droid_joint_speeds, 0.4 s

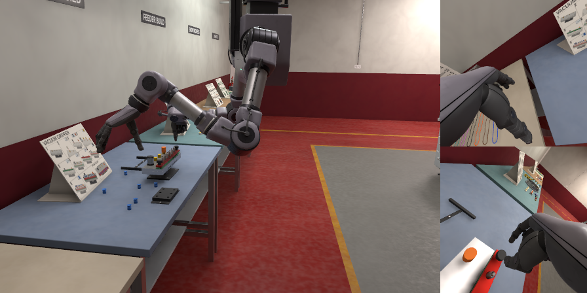R joints -4 22 99 -14 -102 100, 354 -502 168, 1 0 -100, -21 -98 0, 16, tips 15 25 124, 22 68 125, 5 44 73, -11 40 65, -27 38 59. L joints 10 30 120 26 -90 14, 498 375 335, 0 0 -100, -100 0 0, 96, tips 15 12 123, 26 -105 124, 5 -106 125, -16 -106 122, -40 -102 103. Torso joints 689. Base. Camera 293 1498 615, -9 -97 -24, -100 9 1

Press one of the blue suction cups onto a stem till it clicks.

[0.01, -0.02, -0.01, -0.01, 0.00, 0.00, 0.83, 0.000, 0.000, 0.000, 0.000, 0.000, 0.000, 0.000, 0.000, 0.000, 0.000, 0.000, 0.000, 0.000, 0.000, 0.000, 0.01, 0.01, -0.01, 0.01, 0.00, 0.00, 0.00, 0.000, 0.000, 0.000, 0.000, 0.000, 0.000, 0.000, 0.000, 0.000, 0.000, 0.000, 0.000, 0.000, 0.000, 0.000, 0.000, 0.012, 0.014, 0.026]
